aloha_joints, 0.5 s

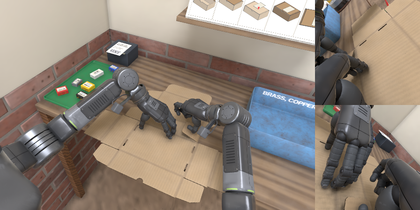R joints 67 14 -26 60 73 -69 -48, 681 -74 29, 16 30 -94, 43 84 34, 30, tips 17 16 107, 16 77 107, 6 44 74, -10 40 66, -21 39 59. L joints 72 6 -36 60 67 -87 -55, 612 4 16, 6 -2 -100, -3 100 -2, 95, tips 15 8 124, 21 -102 125, 4 -102 125, -13 -102 122, -27 -100 105. Torso joints 179. Base. Camera 124 -168 614, 69 24 -68, 37 -93 4
[1.259, 0.102, -0.636, 1.053, 1.177, -1.519, -0.952, 0.99, 0.015, 0.008, 0.124, 0.021, -0.102, 0.125, 0.004, -0.102, 0.125, -0.013, -0.102, 0.122, -0.027, -0.100, 0.105, 1.163, 0.250, -0.460, 1.053, 1.270, -1.213, -0.831, 0.31, 0.017, 0.016, 0.107, 0.016, 0.077, 0.107, 0.006, 0.044, 0.074, -0.010, 0.040, 0.066, -0.021, 0.039, 0.059, 0.179, 0.000, 0.000, 0.000]

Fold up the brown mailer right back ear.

[1.248, 0.098, -0.647, 1.036, 1.165, -1.511, -0.954, 0.97, 0.017, 0.004, 0.125, 0.021, -0.102, 0.126, 0.003, -0.104, 0.126, -0.012, -0.101, 0.122, -0.028, -0.101, 0.104, 1.186, 0.318, -0.462, 1.148, 1.278, -1.243, -0.726, 0.31, 0.015, 0.016, 0.106, 0.016, 0.077, 0.107, 0.006, 0.044, 0.074, -0.010, 0.040, 0.066, -0.021, 0.039, 0.060, 0.180, 0.000, 0.000, 0.000]
